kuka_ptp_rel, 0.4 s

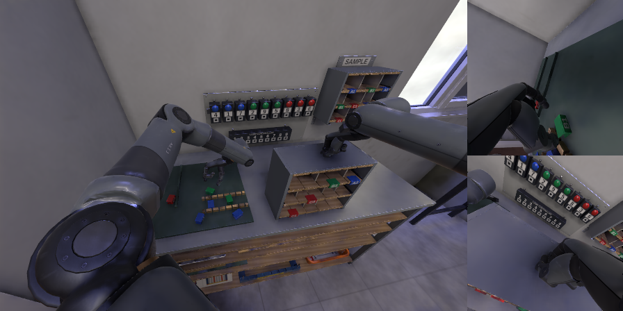R joints 101 32 -89 66 103 -57 15, 688 35 280, -14 -7 -99, 76 63 -16, 0, tips 37 65 99, 25 44 64, 6 40 65, -13 37 59. L joints 84 60 -120 79 101 -97 132, 472 454 75, -48 -10 -87, 38 -92 -10, 33, tips 17 -12 123, 27 -80 125, 6 -44 75, -13 -40 67. Torso joints 725. Base. Head 37 38. Camera 113 52 643, 63 47 -61, 60 -80 0

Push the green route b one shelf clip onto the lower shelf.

R: PTP_REL {A1 -0.01, A2 -0.13, A3 0.02, A4 -0.18, A5 0.02, A6 -0.04, A7 -0.06}
L: PTP_REL {A1 -0.31, A2 -0.16, A3 0.09, A4 -0.38, A5 0.04, A6 0.14, A7 0.03}
L: GRIP(33.9)
